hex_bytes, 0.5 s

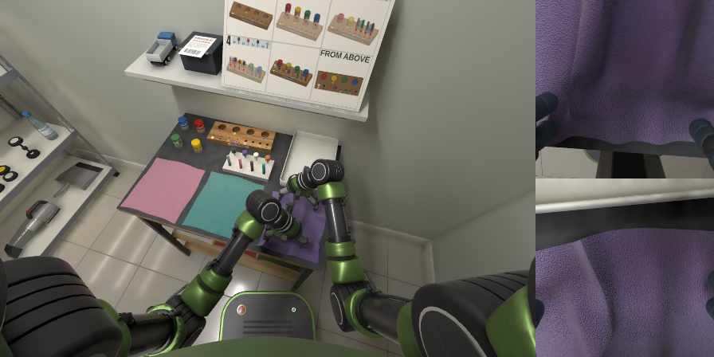R 112 756 377, 4 100 -2, 96 -4 -28, 124, tips 0 -71 145, 12 70 146, -12 70 147. L 58 750 230, 1 100 -1, 96 -1 -28, 99, tips 0 59 146, 12 -57 146, -12 -58 146. Base. Head 0 57. Camera 787, 0 84 54, 100 0 0

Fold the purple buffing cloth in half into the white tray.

7FB7ED87D8008008000398008008008008008008008008007F879D8C47E0804800372800800800800800800800800800800800800800800
